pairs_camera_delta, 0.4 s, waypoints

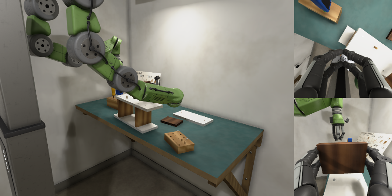R -25 -57 1099, -63 -22 75, 78 -17 60, 113, tips 18 -66 148, 18 63 147, -18 63 148, -18 -65 147. L -205 -105 1264, 0 96 28, 93 10 -35, 0, tips 18 6 146, 18 -7 146, -18 -7 146, -18 6 145. Base. Camera 503, 0 -96 -28

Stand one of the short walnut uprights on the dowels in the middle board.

R: position x=-49 y=-27 z=+69 rotation rx=+0.4 ry=-0.2 rz=+0.7 grip=-15 thumb thumb_x=+0 thumb_y=+40 thumb_z=+2 index index_x=+0 index_y=-66 index_z=-10 middle middle_x=+0 middle_y=-64 middle_z=-8 ring ring_x=+0 ring_y=+73 ring_z=-11 | L: position x=+65 y=-46 z=-54 rotation rx=+0.0 ry=+17.8 rz=+5.5 thumb thumb_x=+0 thumb_y=-2 thumb_z=-1 index index_x=+0 index_y=+3 index_z=-2 middle middle_x=+0 middle_y=+3 middle_z=-1 ring ring_x=+0 ring_y=-3 ring_z=-1 | base forward=+0 left=+0 turn_left=+0.0
